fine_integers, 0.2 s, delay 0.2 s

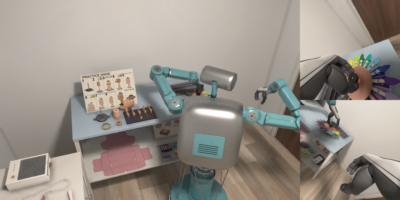R 399 -344 165, -1 0 -100, 86 51 -1, 40, tips 15 20 125, 24 75 125, 7 74 125. L 521 98 94, 0 1 -100, -91 41 0, 30, tips 15 -24 124, 24 -69 126, 6 -69 125. Base. Camera -1191 83 1221, 79 20 -58, 23 -97 -2
39866,-34393,16518,-15480,-27295,92,3967,1534,1972,12482,2369,7455,12521,675,7424,12471,52089,9794,9405,-17095,26285,74,3036,1474,-2375,12419,2359,-6939,12572,601,-6882,12534,0,0,0

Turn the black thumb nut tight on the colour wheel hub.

39899,-34400,16458,-15472,-27290,91,3969,1545,1939,12486,2366,7431,12593,678,7417,12475,52165,9871,9346,-26900,16238,21,2998,1499,-2351,12413,2358,-6946,12570,600,-6889,12530,-1,-4,0
